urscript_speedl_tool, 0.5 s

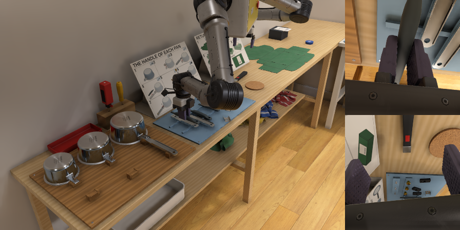R 399 683 1952, -6 99 -13, 91 0 -42, 94. L 19 784 1316, 0 100 0, 66 0 75, 16. Base. Camera 865, -2 51 86, 100 4 0

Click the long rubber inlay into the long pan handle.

speedl(in_tool([0.000, 0.000, 0.000, 0.00, 0.00, 0.00]), a=5) # right
rq_move(0) # right
speedl(in_tool([-0.035, -0.238, -0.010, 0.00, 0.00, 0.00]), a=5) # left
rq_move(217) # left
set_base([0.000, 0.000, 0.000])
